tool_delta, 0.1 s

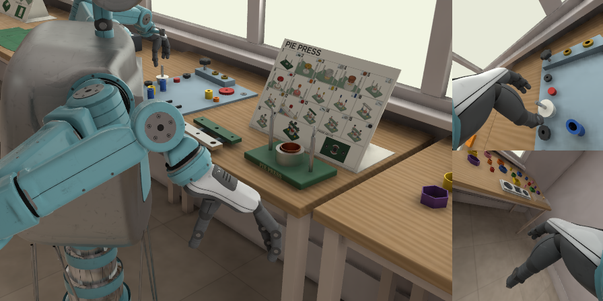R 16 488 668, 0 100 0, 99 0 -15, 96, tips 15 -12 123, 21 106 124, 4 106 125. L -238 601 1984, 3 100 8, -33 9 -94, 65, tips 15 -6 124, 24 -86 125, 6 -87 126. Base. Camera 710, 1 44 90, 100 -1 0

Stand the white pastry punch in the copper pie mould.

R500500500 L501500500500500500501t500500500i500500500m500500500 B500500500
